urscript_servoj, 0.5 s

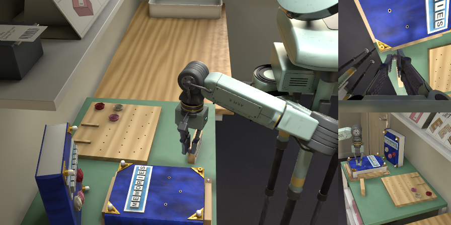R joints -108 107 63 118 62 104 -91, 492 256 148, 1 0 -100, 95 -30 1, 12. Torso joints 600. Base. Camera 473 1080 867, 8 -81 -58, -100 -10 -1
servoj([-1.8780, 1.8647, 1.0963, 2.0605, 1.0800, 1.8146, -1.5847])
rq_move(231)
set_torso([0.600])
set_base([0.000, 0.000, 0.0000])

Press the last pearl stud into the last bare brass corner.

servoj([-2.0124, 1.8665, 1.1383, 2.1084, 1.0884, 1.7703, -1.4771])
rq_move(255)
set_base([0.000, 0.000, 0.0003])
